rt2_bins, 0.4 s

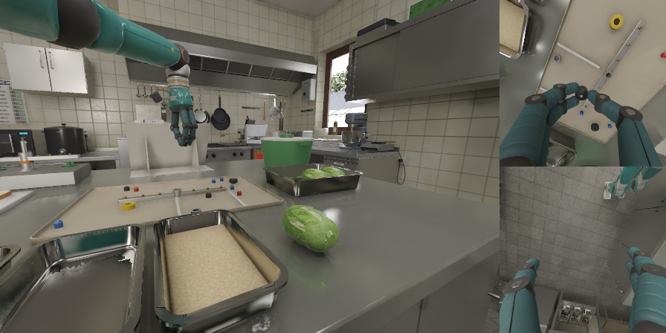R 386 -456 444, 0 0 -100, 0 100 0, 126, tips 0 -75 146, 12 74 147, -12 74 147. L 470 642 198, 0 -6 -100, -6 100 -6, 11, tips 0 15 146, 12 -14 147, -12 -12 147. Base. Head 45 10. Camera 174 66 227, 70 70 -17, 71 -71 0

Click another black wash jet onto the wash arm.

0 128 128 128 128 128 128 0 128 128 128 128 128 128 128 128 128 128 128 128 128 128 128 255 128 128 128 128 128 128 128 128 128 107 130 124 128 128
